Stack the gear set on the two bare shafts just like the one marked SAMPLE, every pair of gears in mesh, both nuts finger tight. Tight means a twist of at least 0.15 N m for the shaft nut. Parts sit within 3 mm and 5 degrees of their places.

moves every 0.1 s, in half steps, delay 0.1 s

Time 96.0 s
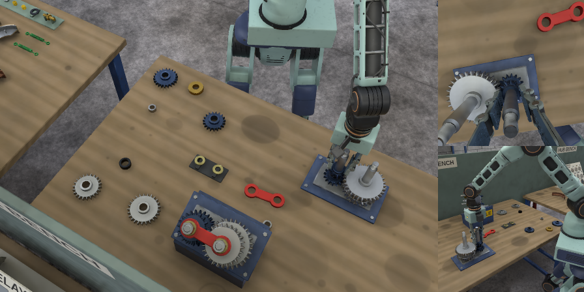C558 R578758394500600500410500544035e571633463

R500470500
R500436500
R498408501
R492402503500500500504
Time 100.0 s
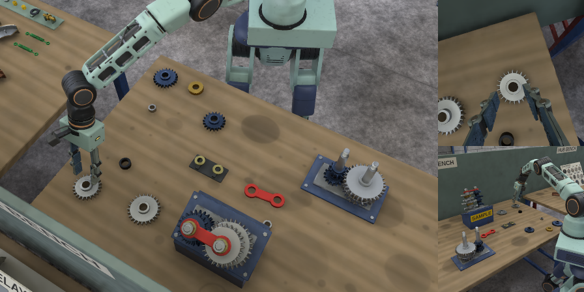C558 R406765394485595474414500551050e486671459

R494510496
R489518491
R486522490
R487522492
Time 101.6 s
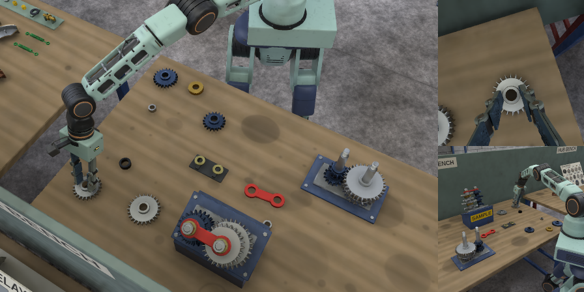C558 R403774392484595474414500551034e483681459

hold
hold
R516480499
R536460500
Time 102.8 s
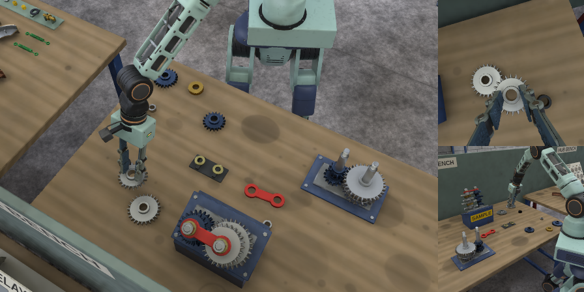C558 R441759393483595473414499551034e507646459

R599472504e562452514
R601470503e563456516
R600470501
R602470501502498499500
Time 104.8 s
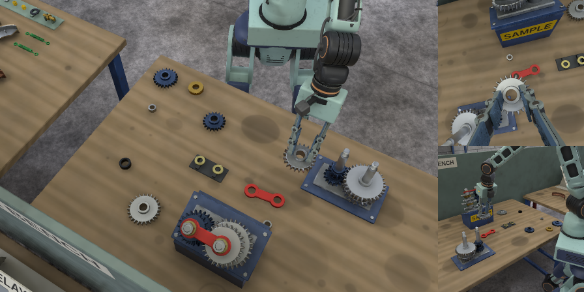C558 R550729389485595473412500548034e565618484

R600472491500498500500
R599472491
R600476491
R597486492499498498500
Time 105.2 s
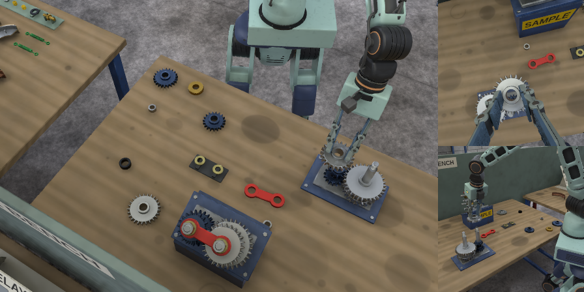C558 R572723386485595473412499547034e573620485

R587500493
R573514496
R558522497
R546522499
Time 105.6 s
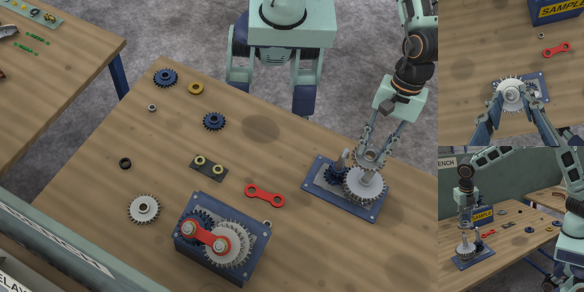C558 R592725385485595473411500546034e582624483

R527512499
R509502501
hold
hold
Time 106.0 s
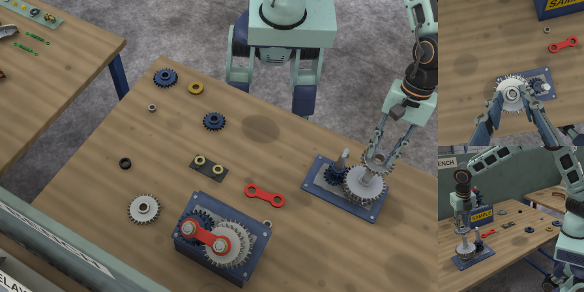C558 R595727385486595472411500546034e584626482

R498510501
R498522501
R500526500
R501524502
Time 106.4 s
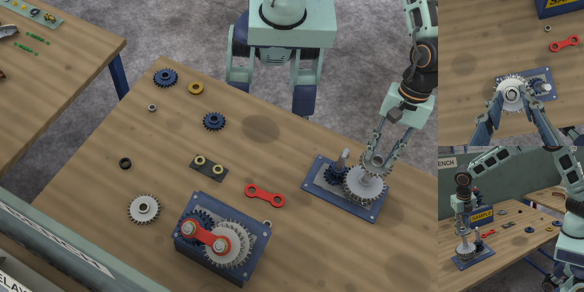C558 R595731385486595472411500546034e585627481

R499524503
R500528500
R500542500
R498558501
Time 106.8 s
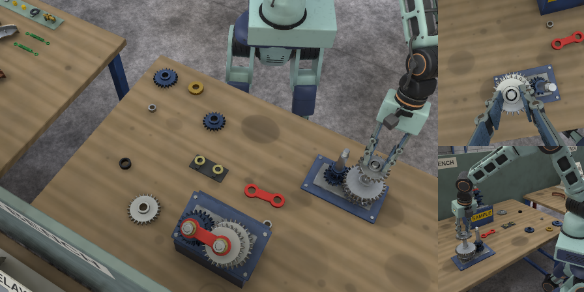C558 R595739385486595472411500546034e587629479

R498564501
R499560498
R497540499
R498516501500500500500
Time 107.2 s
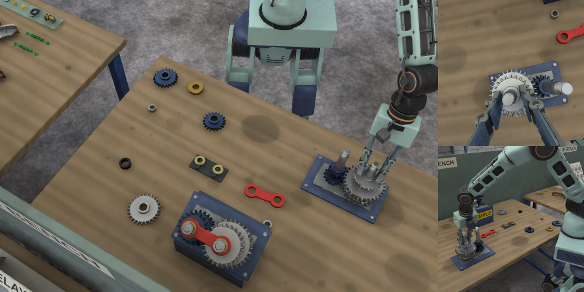C558 R595751385486595472411500546034e590633475

R498504501
hold
hold
R498504501500500500515
R500496500500500500512
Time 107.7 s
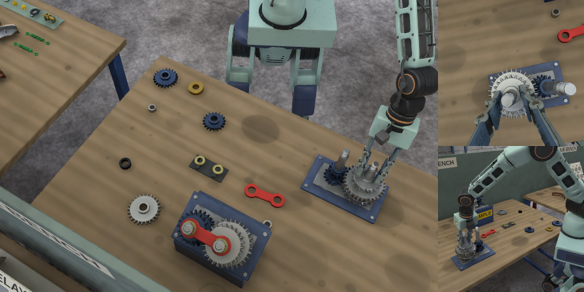C558 R595751385486595472411500546034e591634474

R500470500
R500440500
R499416503
R495406504500500500504e478468535
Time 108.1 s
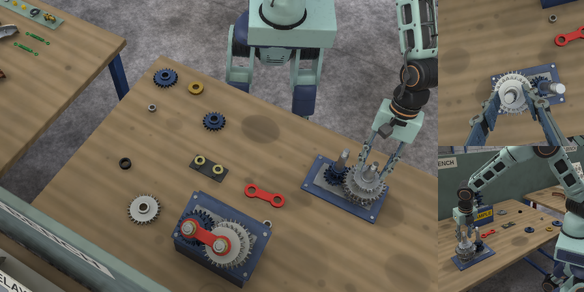C558 R595742385486595472411500546046e589631477

R477414519502500499500
R453432535504500499500
R433468551506502498500
R421498559506502498500
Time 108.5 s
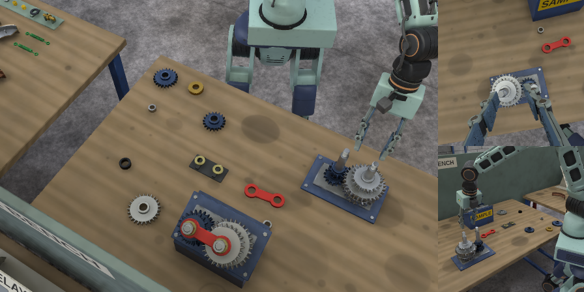C558 R586725392487596474412501547050e578620488

R418512562506500498500
R417514560506502498500
R415514561506502498500
R418514562506502498500
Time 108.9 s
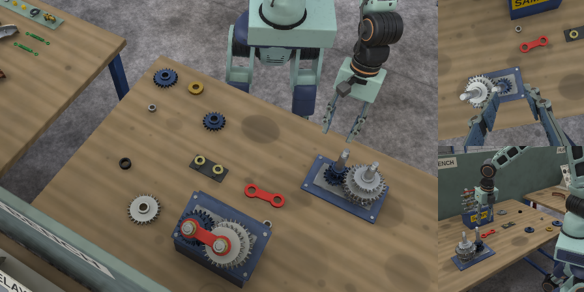C558 R567728406489597477412501547050e565614496

R418514562506502500500
R416516563506502500500
R418516562506500498500
R418518562506500498500
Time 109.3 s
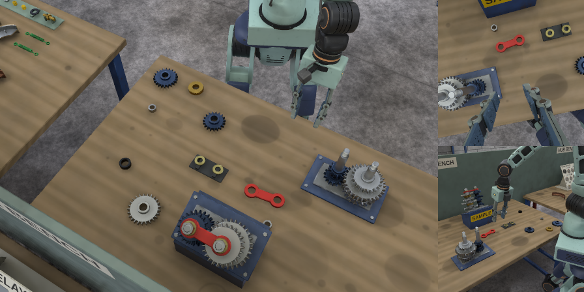C558 R549732420491598481412501548050e554611504

R417518560506502498500
R419520560506502498500
R418522562506502500500
R419524560506502500500
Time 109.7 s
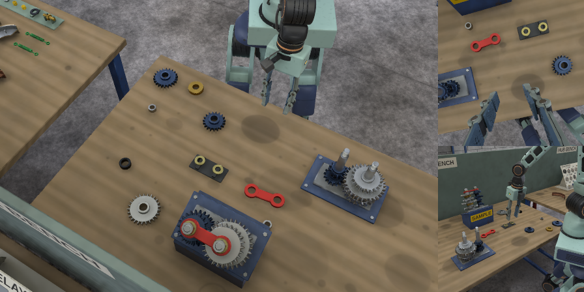C558 R531736433492598484413501549050e546610510

R419524560506502498500
R419526560506502498500
R421528559506502498500
R419530560506502500500
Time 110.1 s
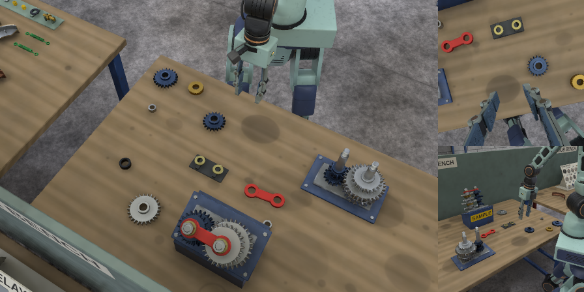C558 R514742447495599488413502550050e544610511

R421530559506500500500
R420530557506500500500
R418532558506502500500
R418534558506500498500
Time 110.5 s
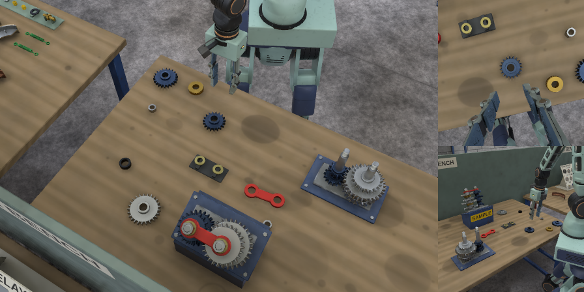C558 R496748460496600492414501551050e544611500

R418534558506500498500
R420534557506500500500
R421534559506500500500e446528442
R421534559504502501500e436532450
